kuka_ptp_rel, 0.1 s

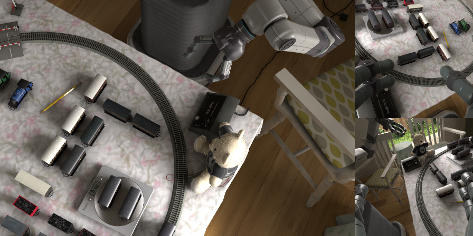R joints 54 41 11 122 117 -91 84, 538 -216 356, 12 94 -32, 95 -20 -23, 126, tips 0 -75 146, 12 74 147, -12 74 147. L joints 50 67 4 116 -90 84 -79, 572 304 308, 62 -43 -66, -42 -89 18, 61, tips 0 46 145, 12 -32 134, -12 -32 134. Torso joints 122. Camera 1125 483 1336, -35 -14 -92, -50 86 6

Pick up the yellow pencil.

R: PTP_REL {A1 -0.25, A2 0.36, A3 0.99, A4 -0.43, A5 0.73, A6 -0.69, A7 -0.26}
L: PTP_REL {A1 6.43, A2 -2.41, A3 -7.15, A4 -0.24, A5 -2.92, A6 1.99, A7 3.14}
L: GRIP(45.1)
L: SET_thumb({thumb_x 0.0, thumb_y -3.0, thumb_z -4.0})
L: SET_index({index_x 0.0, index_y 2.8, index_z 0.0})
L: SET_middle({middle_x 0.0, middle_y 2.8, middle_z 0.0})
